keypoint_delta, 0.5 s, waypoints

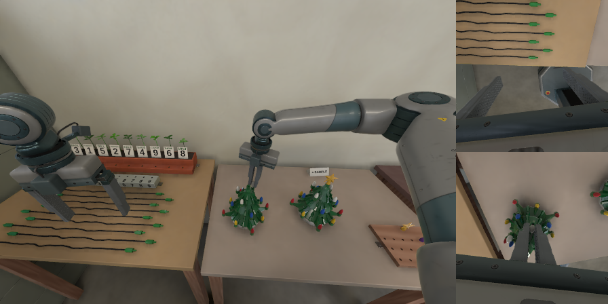R 102 455 429, -4 100 2, 89 4 -46, 12. L -343 358 234, 0 100 0, 99 0 12, 128. Base. Camera 1372, 0 58 82, 100 0 0

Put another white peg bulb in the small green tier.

R501514500503500497495500501 L500500500500500500500500500 B500500500
